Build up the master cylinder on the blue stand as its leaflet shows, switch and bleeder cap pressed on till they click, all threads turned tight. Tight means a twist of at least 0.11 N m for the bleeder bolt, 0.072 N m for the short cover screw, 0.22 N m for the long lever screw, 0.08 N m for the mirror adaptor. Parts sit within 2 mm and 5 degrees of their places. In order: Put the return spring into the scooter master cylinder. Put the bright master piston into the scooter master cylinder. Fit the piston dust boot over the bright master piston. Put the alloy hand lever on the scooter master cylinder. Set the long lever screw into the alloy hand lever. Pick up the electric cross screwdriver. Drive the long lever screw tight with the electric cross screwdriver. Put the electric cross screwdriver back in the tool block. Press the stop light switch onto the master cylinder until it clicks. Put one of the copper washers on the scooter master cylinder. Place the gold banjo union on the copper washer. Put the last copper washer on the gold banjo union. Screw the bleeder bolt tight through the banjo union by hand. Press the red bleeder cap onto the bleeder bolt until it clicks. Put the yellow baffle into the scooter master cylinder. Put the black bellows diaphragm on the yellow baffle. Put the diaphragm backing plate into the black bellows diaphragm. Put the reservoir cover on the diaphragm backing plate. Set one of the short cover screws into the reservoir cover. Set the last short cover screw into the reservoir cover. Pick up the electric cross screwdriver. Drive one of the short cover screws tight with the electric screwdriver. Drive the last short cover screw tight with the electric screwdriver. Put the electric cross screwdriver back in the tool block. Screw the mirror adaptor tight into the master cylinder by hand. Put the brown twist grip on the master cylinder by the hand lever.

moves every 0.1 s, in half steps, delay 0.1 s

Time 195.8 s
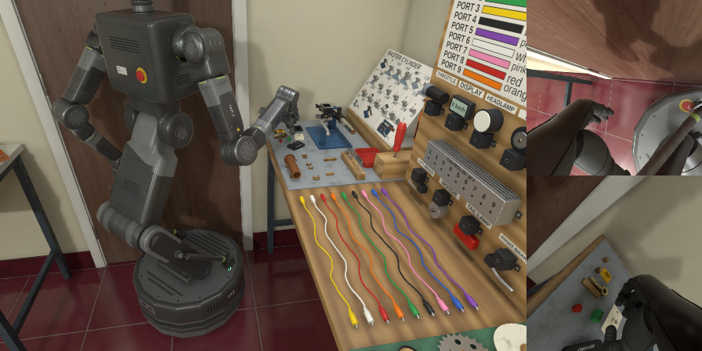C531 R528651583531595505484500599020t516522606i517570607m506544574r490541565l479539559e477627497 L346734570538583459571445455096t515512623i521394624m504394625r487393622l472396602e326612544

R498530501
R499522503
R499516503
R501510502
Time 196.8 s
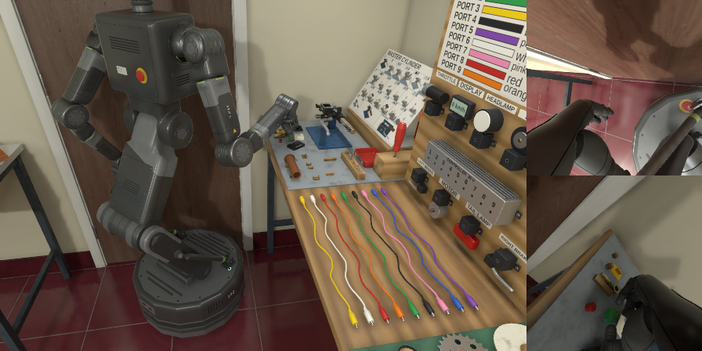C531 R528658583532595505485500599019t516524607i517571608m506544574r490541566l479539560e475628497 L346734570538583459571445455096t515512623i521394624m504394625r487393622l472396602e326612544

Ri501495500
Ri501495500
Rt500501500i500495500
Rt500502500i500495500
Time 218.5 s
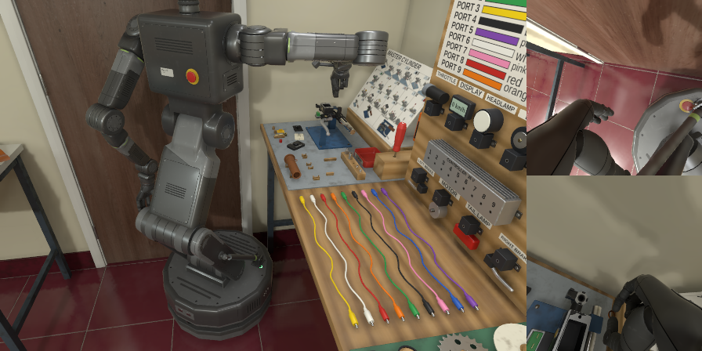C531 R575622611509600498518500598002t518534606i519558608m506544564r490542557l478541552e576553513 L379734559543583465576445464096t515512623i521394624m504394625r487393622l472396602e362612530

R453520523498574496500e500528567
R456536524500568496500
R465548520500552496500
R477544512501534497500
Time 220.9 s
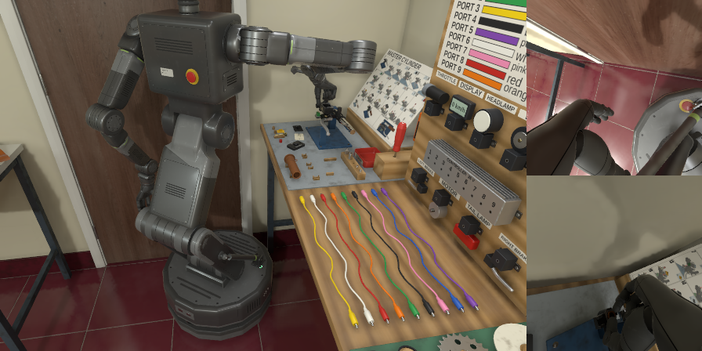C531 R565634615509599492565501576003t518533607i519557607m506544564r490542557l478541552e574562530 L379734559543583464576445464096t515512623i521394624m504394625r487393622l472396602e362612530

Rt500498500i500502500
Rt500497500i500503500
R501502502
R501498502
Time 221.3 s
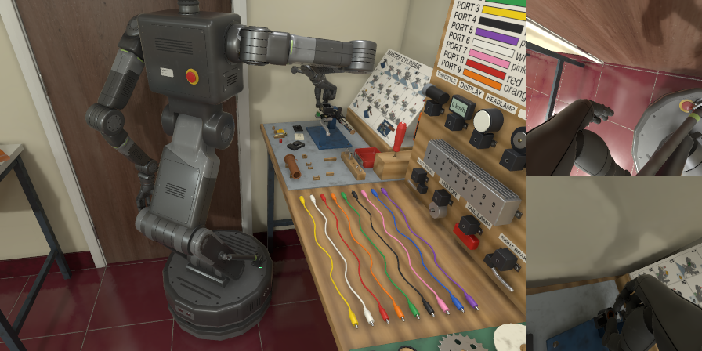C531 R565634614509599491565501576006t518531606i519559607m506544564r490542557l478541552e574562530 L379734559543583465576445464096t515512623i521394624m504394625r487393622l472396602e362612530

R501490502i499502501
R501478502
R500466504t499499500
R500462504i500499500
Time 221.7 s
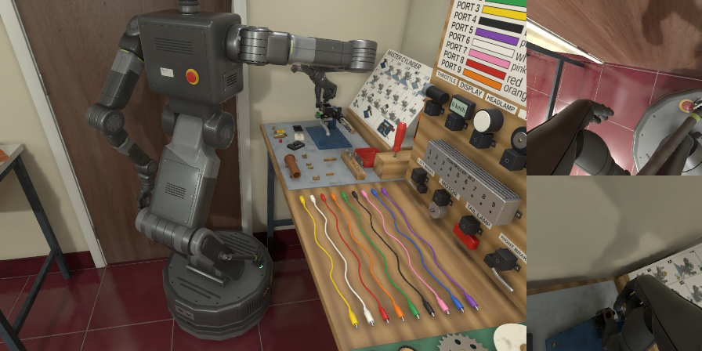C531 R565631614509599491565501576008t518530607i518561608m506544564r490542557l478541552e575561529 L379734559543583464576445464096t515512623i521394624m504394625r487393622l472396602e362612530

R499466503i500501500m500500501r500500501l500500501
R500476500t500502500m500499505r500500503l501498503
Ri500501500m500499507r500499504
Rm500500506l500499502
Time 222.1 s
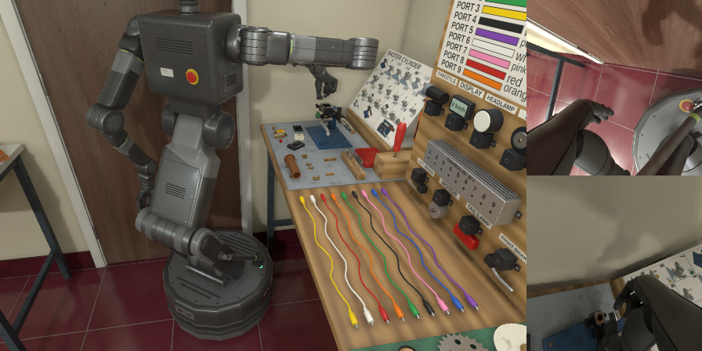C531 R565626614509599492565501576007t518531607i518562608m506543569r490541560l479540555e575559528 L379734559543583465576445464096t515512623i521394624m504394625r487393622l472396602e362612530

Rm500500505r500500502l500500502
Rm500500502r500500502l500500502
Rm500500502
Rr500500502l500500502
R498498505r500500502
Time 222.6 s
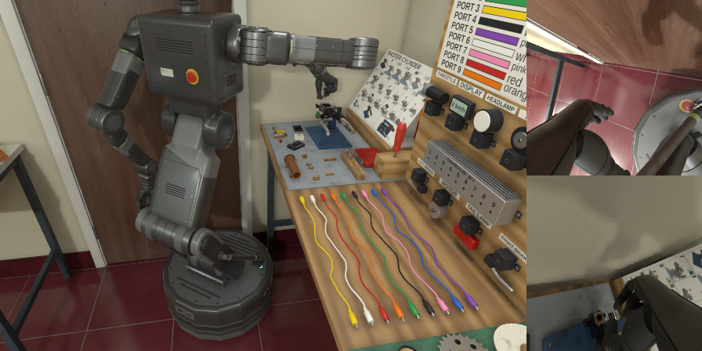C531 R565626614509599491565501576006t518532607i518562608m506543573r490541563l478539557e575559528 L379734559543583465576445464096t515512623i521394624m504394625r487393622l472396602e362612530

Rl500500502
Rr500500502
Rr500499501
hold
hold
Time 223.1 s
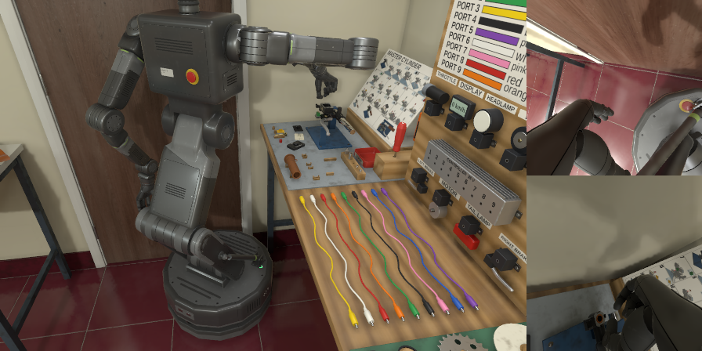C531 R565626615509599491565501576006t518532607i518562608m506543574r490540566l478539559e575559529 L379734559543583465576445464096t515512623i521394624m504394625r487393622l472396602e362612530

R499490503t499495500i499505500
R499482503498500501500e502486499
R500484504
Rt500499500
R499500503
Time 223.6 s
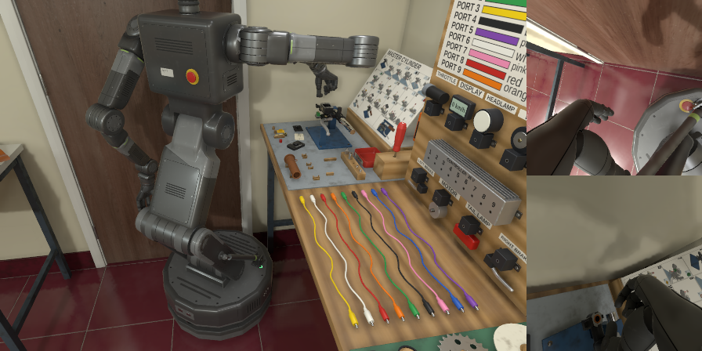C531 R565624615508599491565502576013t517527607i517566608m506543574r490540566l478539559e575557529 L379734559543583465576445464096t515512623i521394624m504394625r487393622l472396602e362612530

hold
hold
B498503498
B493514491
B486529481
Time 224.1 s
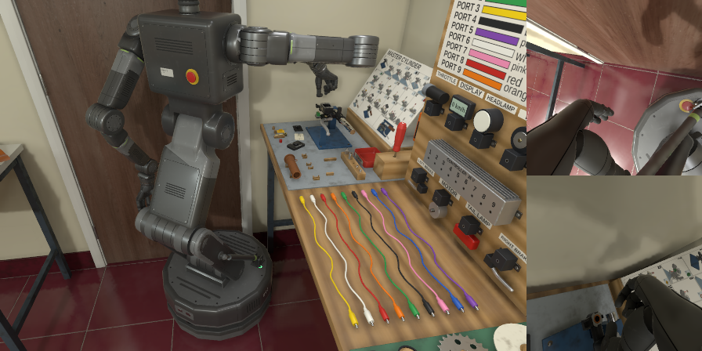C531 R565624614507599491566502575013t517527607i517567608m506543574r490540566l478539559e573557528 L378733559542583464576446464096t515512623i521394624m504394625r487393622l472396602e360612531

B480542473
B476550469
B476551468
B478546470
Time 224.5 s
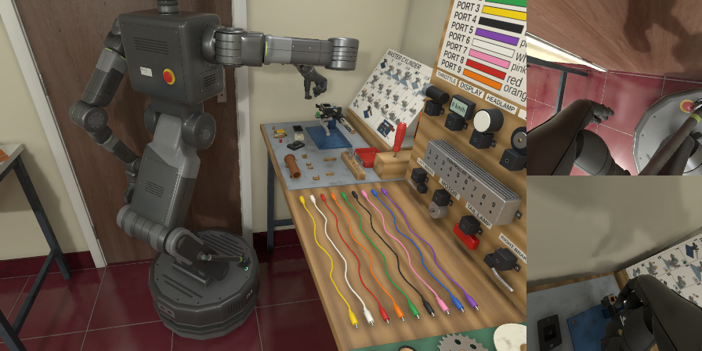C531 R547623605508599490572501570013t517527607i517567608m506543574r490540566l478539559e550557520 L357734566540583461572445458096t515512623i521394624m504394625r487393622l472396602e338612539

R511504499501500502500 B483535477
B490520487
hold
hold
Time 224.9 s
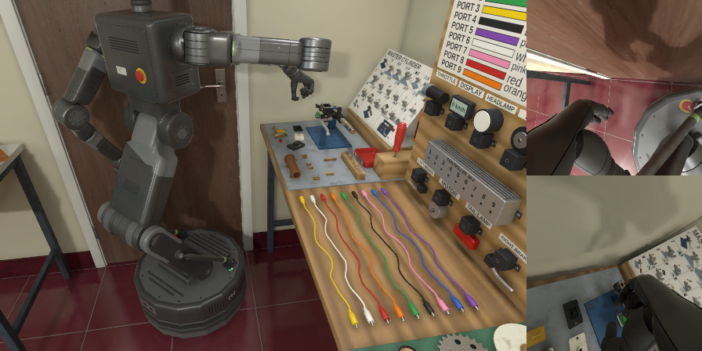C531 R539623601507599490575501566013t517527607i517567608m506543574r490540566l478539559e538557514 L348734571538583459570445455096t515512623i521394624m504394625r487393622l472396602e328612544

hold
hold
hold
hold
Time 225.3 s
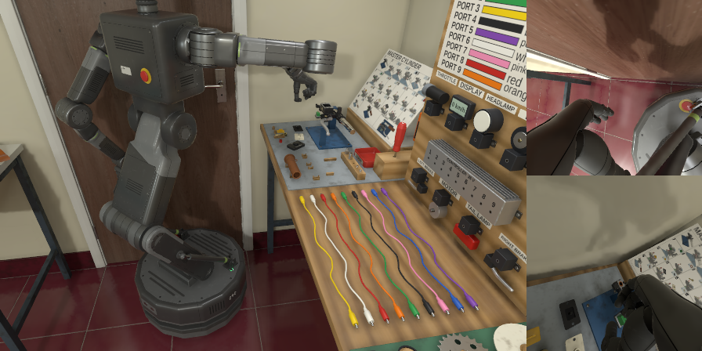C531 R541624601506599490575502567013t517527607i517567608m506543574r490540566l478539559e539557514 L349734570538583459570446454096t515512623i521394624m504394625r487393622l472396602e328612544

hold
hold
hold
hold
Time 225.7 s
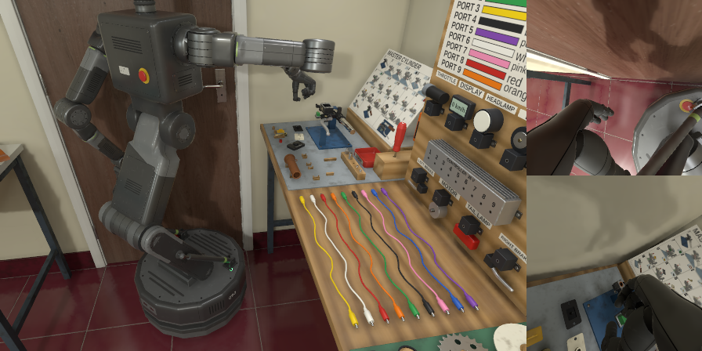C531 R540624601506599490575502567013t517527607i517567608m506543574r490540566l478539559e539557514 L349734570538583459570445455096t515512623i521394624m504394625r487393622l472396602e328612544

hold
R479528495503500501500
R462560486506502504500
R444590477508502507500
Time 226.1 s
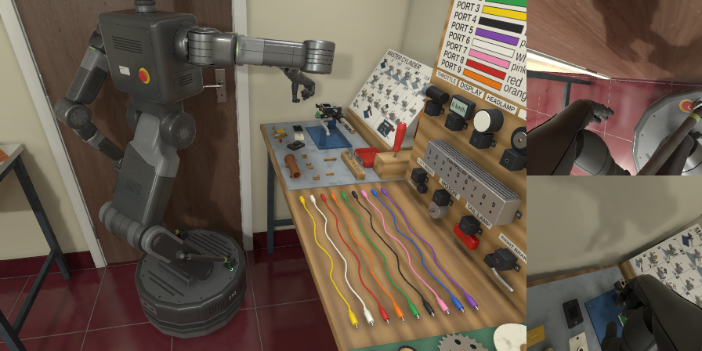C531 R537629600506600492575501566013t517527607i517567608m506543574r490540566l478539559e538560514 L349734570538583459570445455096t515512623i521394624m504394625r487393622l472396602e328612544

R439596477510502506500
R442590478510500506500e493540495
R451576482509500504500
R465554488506500504500
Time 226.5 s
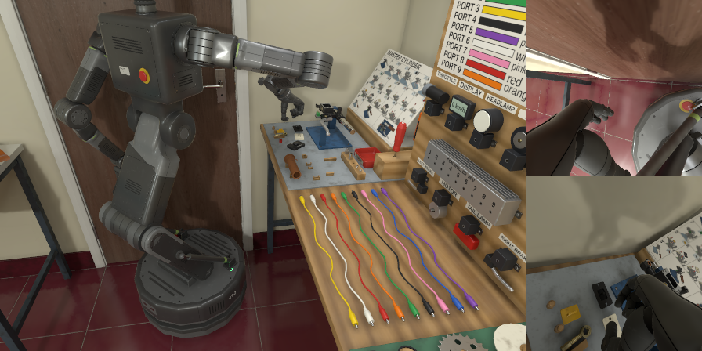C531 R526646595501600498575500566013t517527607i517567608m506543574r490540566l478539559e537568513 L349734570538583459570445455096t515512623i521394624m504394625r487393622l472396602e328612544

R474538493
R487518497
hold
hold
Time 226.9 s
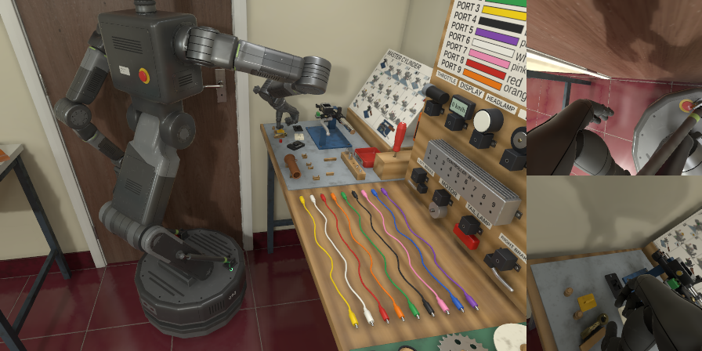C531 R523651594500600500575500566013t517527607i517567608m506543574r490540566l478539559e536571513 L349734570538583459570445455096t515512623i521394624m504394625r487393622l472396602e328612544

R501500502
hold
R501508502501502502500
R503524501
R503534501
R504532503
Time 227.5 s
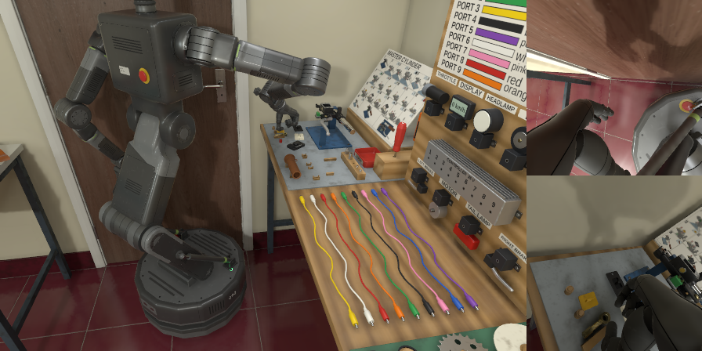C531 R523655594500600500576500565013t517527607i517567608m506543574r490540566l478539559e536573513 L349734570538583459570445455096t515512623i521394624m504394625r487393622l472396602e328612544

R501522502
R501518502
R499512503
hold
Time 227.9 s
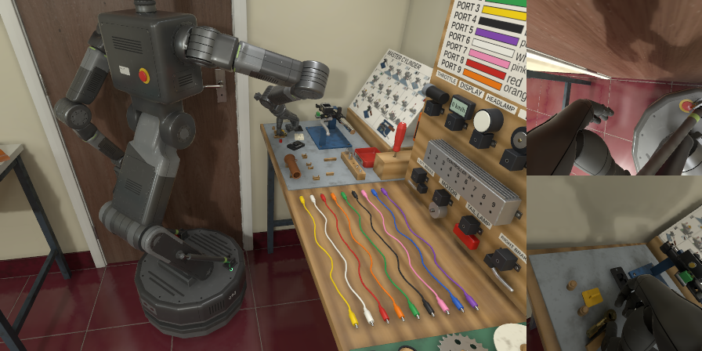C531 R523659594500600500576500565013t517527607i517567608m506543574r490540566l478539559e535575514 L349734570538583459570445454096t515512623i521394624m504394625r487393622l472396602e328612544

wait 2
Rt501505500i501495500
hold
Ri500495500
Rt500502500i500495500
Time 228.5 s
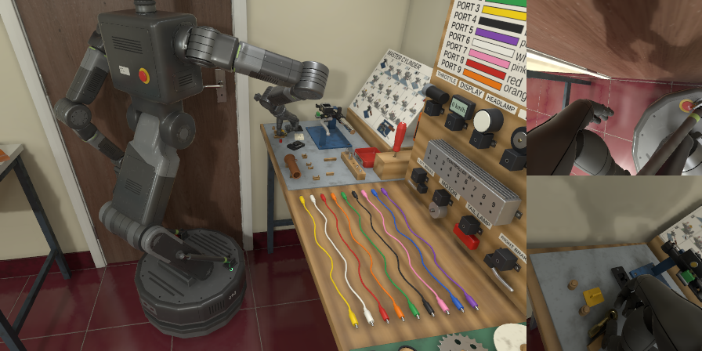C531 R523659594500600500576500565007t518531606i518562608m506543574r490540566l478539559e535575514 L349734570538583459570445455096t515512623i521394624m504394625r487393622l472396602e328612544

R501500502i501495500
Rt500498499i500499499
Rt500502498i501497498m500500499r500500499l501500499
Rt500505497i501495497m500500497r500500497l501500497
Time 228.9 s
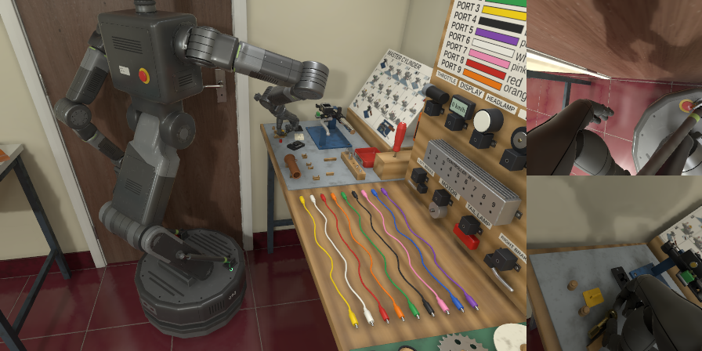C531 R523659594500600500576500565006t518531606i518560608m506543574r490540566l478539559e535575514 L349734570538583459570445455096t515512623i521394624m504394625r487393622l472396602e328612544

Rt501507497i501494497
Rt500507497i501492497m500500497r500500497l501500497
Rt500508496i501491496m500500497r500500497l501500498
Rm500500497l500500498
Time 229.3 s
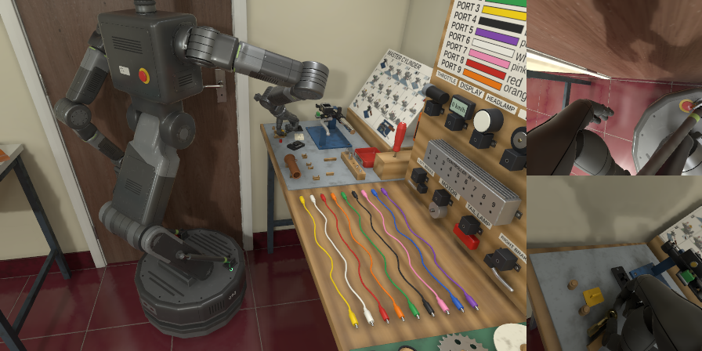C531 R523659594500600500576500565005t518532606i518560608m507543570r491540562l479539556e535575514 L349734570538583459570445455096t515512623i521394624m504394625r487393622l472396602e328612544

Rm500500497r500500497l500500498
hold
R501488502t500507496m500500497r499501497l500501498
R502474504
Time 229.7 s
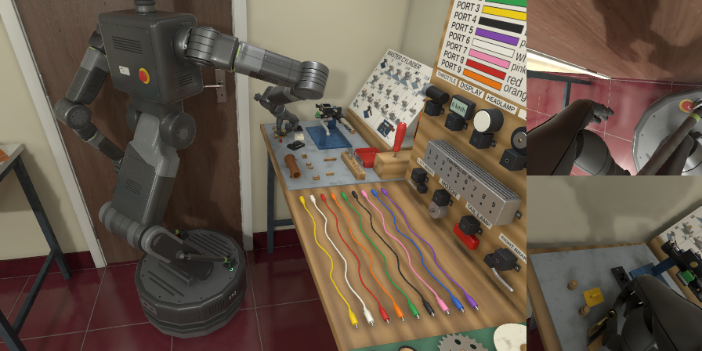C531 R523659594500600500576500565005t518532607i518560608m507543567r491540559l479539553e535575514 L349734570538583459570445455096t515512623i521394624m504394625r487393622l472396602e328612544

R511460508m500500497l500501498
R522452513e509468496
R545442522m500501498r500501499l500501499
R560434530
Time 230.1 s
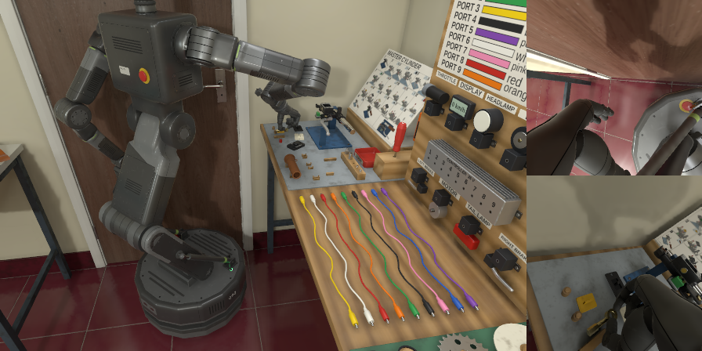C531 R526651595500600500576500565005t518532607i518560608m507544564r490541557l478541551e537570513 L349734570538583459570445454096t515512623i521394624m504394625r487393622l472396602e328612544

R572432536
R575434538r500502499
R579438541
R580442540
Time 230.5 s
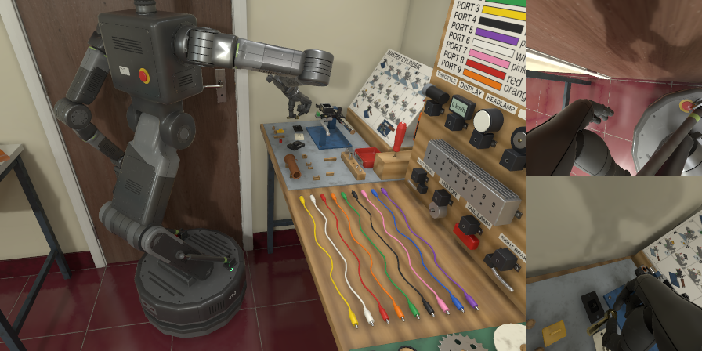C531 R540639602500600500576500565006t519532606i518560608m507544563r490542556l478541551e538563513 L349734570538583459570445455096t515512623i521394624m504394625r487393622l472396602e328612544

R583450541e504470522
R583458541e503478528
R579474541e501488533
R566490534e500496536
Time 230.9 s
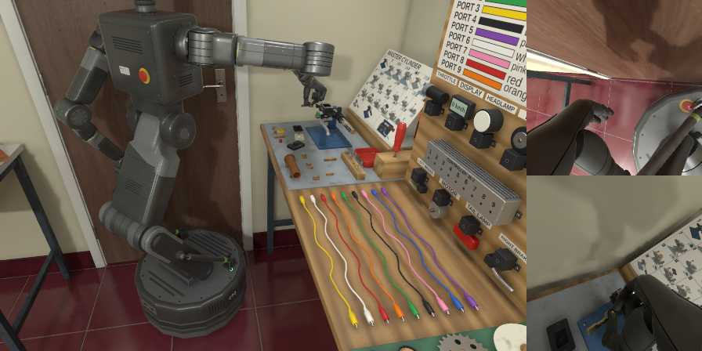C531 R556630610499600500576500565006t519532606i518560608m507544563r490543556l478542551e538559518 L349734570538583459570445455096t515512623i521394624m504394625r487393622l472396602e328612544

R551504526e499502530
R533510517
R516510510500500500500
hold
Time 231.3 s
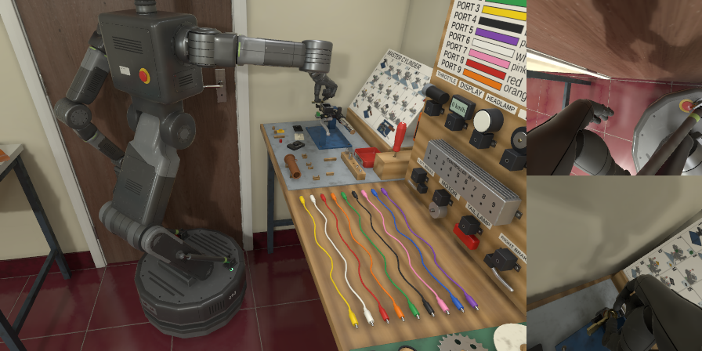C531 R565630614499600500576501565006t519532606i518560608m507544563r490543556l478542551e538560523 L349734570538583459570445454096t515512623i521394624m504394625r487393622l472396602e328612544

hold
hold
hold
R499504503501498497500
R497508504502496495500
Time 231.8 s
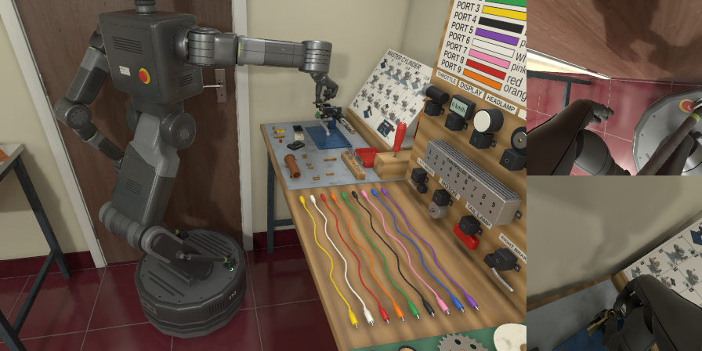C531 R565631614499600500576500565006t519532606i518560608m507544563r490543556l478542551e538560523 L349734570538583459570445455096t515512623i521394624m504394625r487393622l472396602e328612544

R497512504
R499510503
R499506503
R499502503
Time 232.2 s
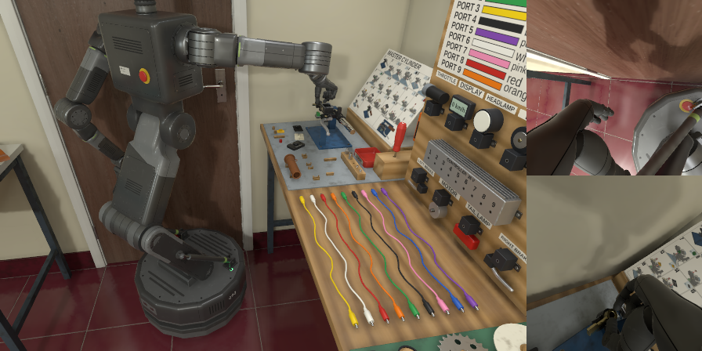C531 R565633614502600501575498567006t519532606i518560608m507544563r490543556l478542551e538561523 L349734570538583459570445455096t515512623i521394624m504394625r487393622l472396602e328612544

hold
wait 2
Rt499505498i502492496m500501500
Rt498503498i501494496
Rt498502499i501495497
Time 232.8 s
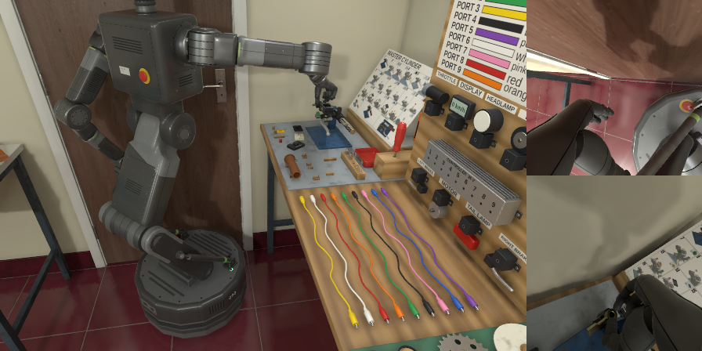C531 R565633614502600501575498567006t519532607i518560608m507545563r490543556l478542551e538561523 L349734570538583459570445454096t515512623i521394624m504394625r487393622l472396602e328612544

Rm500499501r500500501l500500501
Rt499501499i501496498m500499502r500499502
Rm500499503r500499503l501499502
Ri500498499m500500501r500500501l500500501
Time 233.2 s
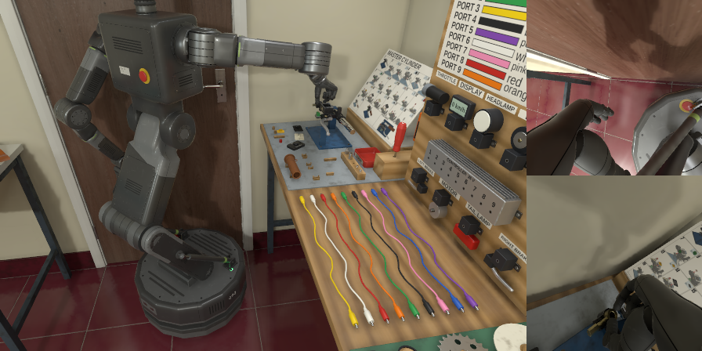C531 R565633614502600501575498566006t518532607i518560608m507544565r490542558l478541552e538561523 L349734570538583459570445455096t515512623i521394624m504394625r487393622l472396602e328612544

Rt500501500i499500500m500501498r500501498l500500499
Rt500499500i500501500r500500498
Rt500498500i500502500r500500498
R502500504t500497500i500503500
hold
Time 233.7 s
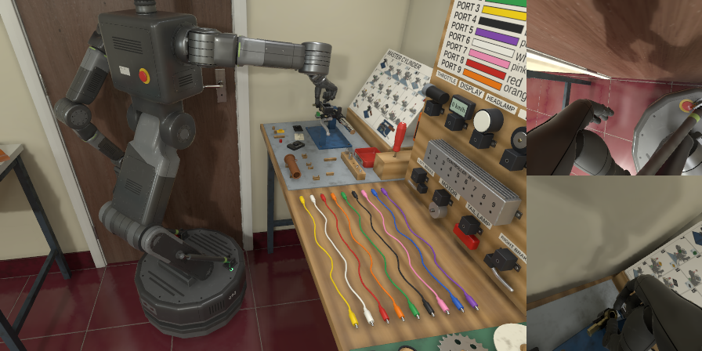C531 R565633614502600501575498567008t518531606i518562608m507545563r490542556l478541551e538561523 L349734570538583459570445455096t515512623i521394624m504394625r487393622l472396602e328612544

Rt500499500m500499505r500500503l501499503
Rm500499506r500499504
R499496503t500501500m500500506r500498507l501498504
R499488503m500500506l500499505
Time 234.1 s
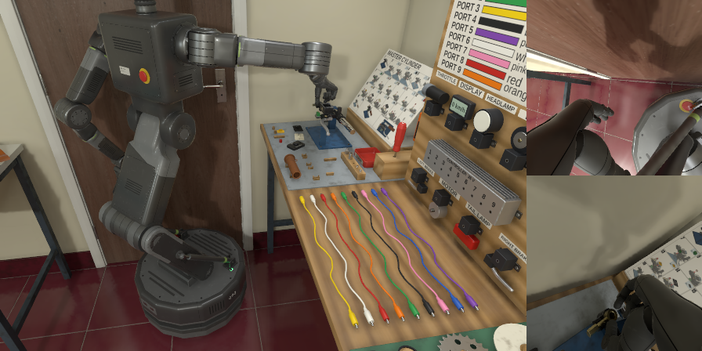C531 R565633614502600501575498567010t518529606i518564608m507544567r490542559l478540553e538561523 L349734570538583459570445455096t515512623i521394624m504394625r487393622l472396602e328612544

R501478502m500499505r500500504
R501466502r500500502
R501464502r500500502l501500502
R499466503m500500501
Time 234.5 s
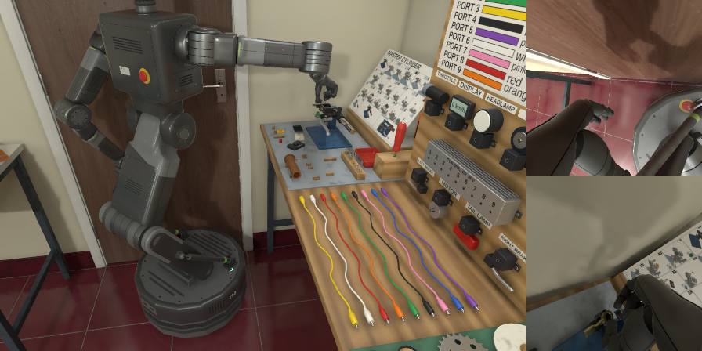C531 R565628614502600501575498566009t518530606i518564608m507543573r490541564l478539558e538559522 L349734570538583459570445455096t515512623i521394624m504394625r487393622l472396602e328612544

R499476503
hold
hold
hold
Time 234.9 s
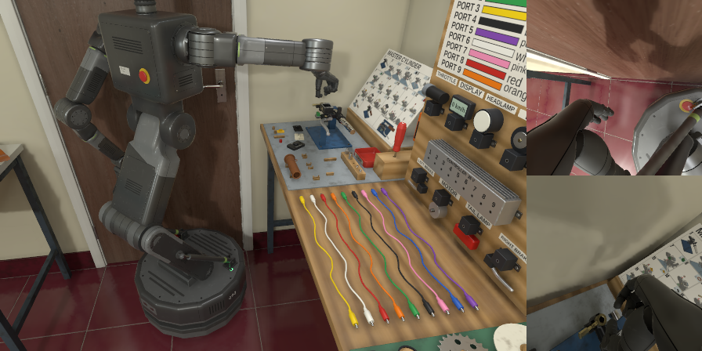C531 R565624614502600501575498567009t518530606i518564608m507543574r490541566l479539560e538558521 L349734570538583459570445455096t515512623i521394624m504394625r487393622l472396602e328612544

R488494477499488498500t500499500i500501500
R474492448497476499500
R461498417498460501500e497486401
R452514403499450503500e490484391
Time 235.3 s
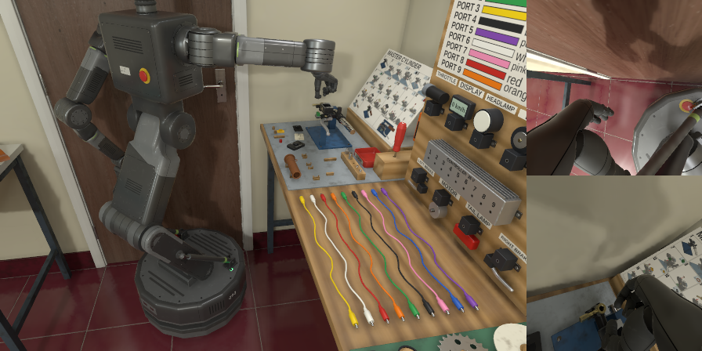C531 R561624606502600500564498576010t518529606i518565608m507543574r490541566l479539560e539557510 L349734570538583459570445455096t515512623i521394624m504394625r487393622l472396602e328612544

R448528396499444503500
R446538397498444501500
R450542400498444501500
R450548400499442503500
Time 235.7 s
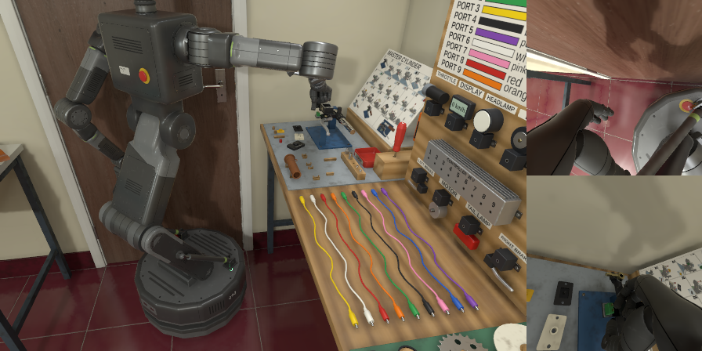C531 R551630585502600500532499595010t518529606i518565608m507543574r490541566l479539560e535555489 L349734570538583459570445454096t515512623i521394624m504394625r487393622l472396602e328612544

R450550400499442503500
R450554400499444503500
R451552402498446501500
R452554403498446501500
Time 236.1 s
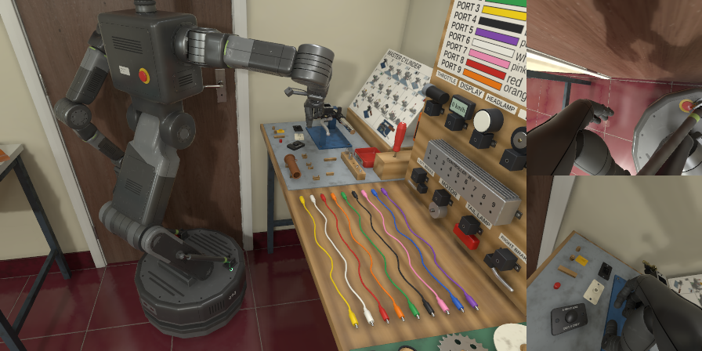C531 R542640565501600500495500600010t518529606i518565608m507543574r490541566l479539560e529554476 L349734570538583459570445455096t515512623i521394624m504394625r487393622l472396602e328612544

R453554405499446503500
R456550412499452503500
R462542423498458501500
R467534438498466501500
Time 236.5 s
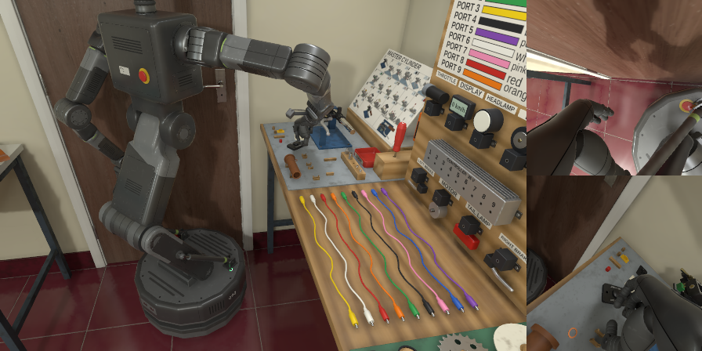C531 R533650547501600500463500593010t518529606i518565608m507543574r490541566l479539560e525553469 L349734570538583459570445454096t515512623i521394624m504394625r487393622l472396602e328612544

R476524456500476500500
R485514470500486500500
R492506484500492500500
hold
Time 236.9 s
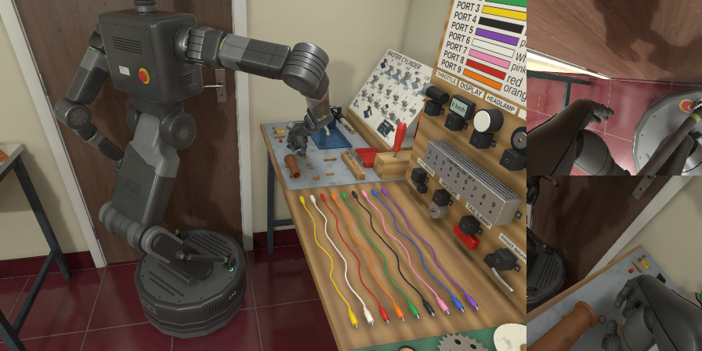C531 R530654539501600500452500588010t518529606i518565608m507543574r490541566l479539560e524553468 L349734570538583459570445454096t515512623i521394624m504394625r487393622l472396602e328612544

hold
hold
R500516504498500501500
R500530504
R499534503
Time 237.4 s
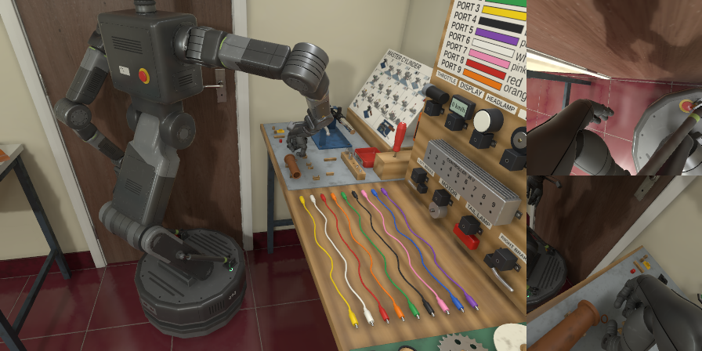C531 R529656540500600500452500588010t518529606i518565608m507543574r490541566l479539560e525554470 L349734570538583459570445454096t515512623i521394624m504394625r487393622l472396602e328612544

R502526504
R501520502
R499516503
hold
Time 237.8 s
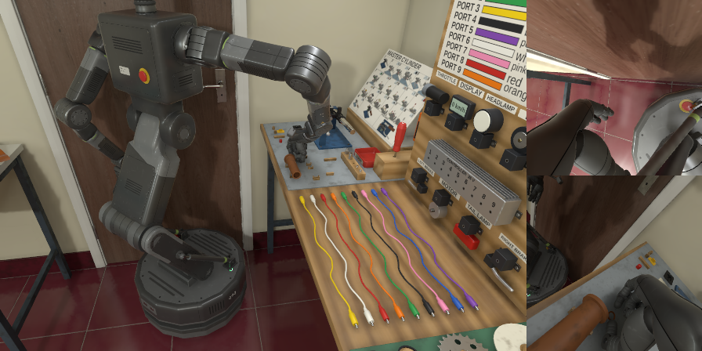C531 R530661540500600500452500588010t518529606i518565608m507543574r490541566l479539560e527556472 L349734570538583459570445454096t515512623i521394624m504394625r487393622l472396602e328612544

hold
Ri499501501
Rt500499500i499502501
hold
Rt500505500i500496501
R500502500t500505500
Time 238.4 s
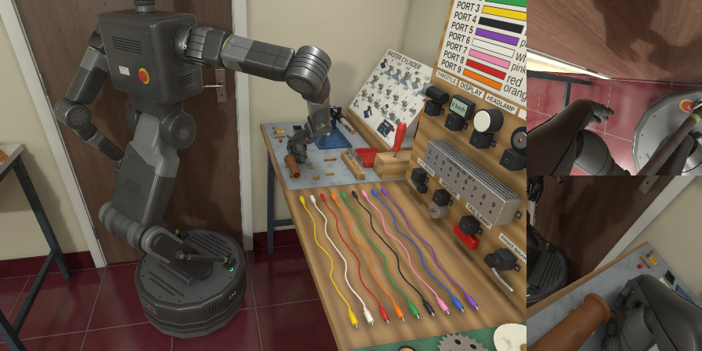C531 R530661540500600500452500588009t518530606i518564607m507543574r490541566l479539560e527556473 L349734570538583459570445454096t515512623i521394624m504394625r487393622l472396602e328612544

hold
R499504498t500502500i501496500
Ri501496500
Rt500502500i501496500
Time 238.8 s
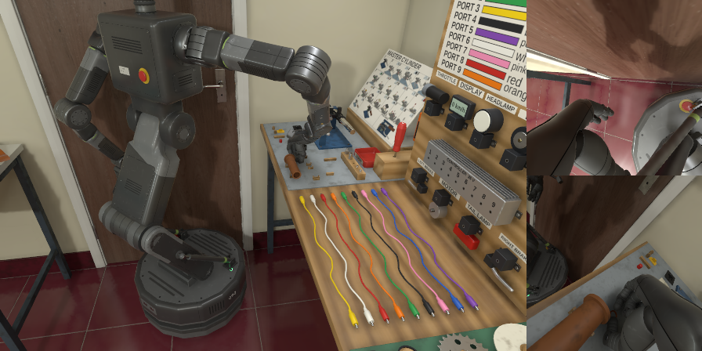C531 R529661540500600500452500588002t518534606i519559607m507543574r490541566l479539560e527556473 L349734570538583459570445455096t515512623i521394624m504394625r487393622l472396602e328612544

Rt500498500i500500501
Rt500501499i500498499m500500499r500500499l500500499
Ri500497499m500500497r500500497l500500497
Rt500503499
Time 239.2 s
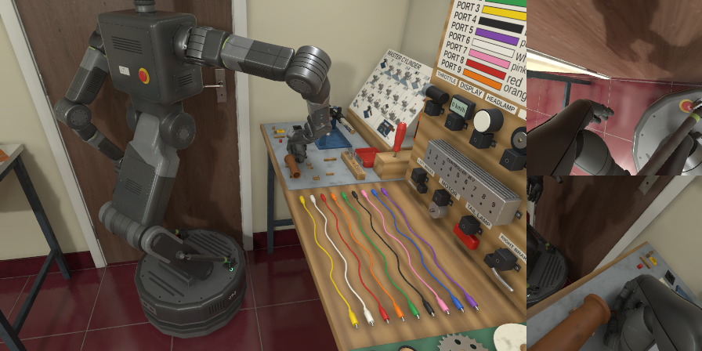C531 R529661540500600500452500588002t517534606i519559607m507543573r490541564l479539558e527556473 L349734570538583459570445455096t515512623i521394624m504394625r487393622l472396602e328612544

Rm500500497r500500497l501500497
Rm500500497r500500497l501501498
Ri501497499m500500497l500501498
Rm500500497r500500497l500500498
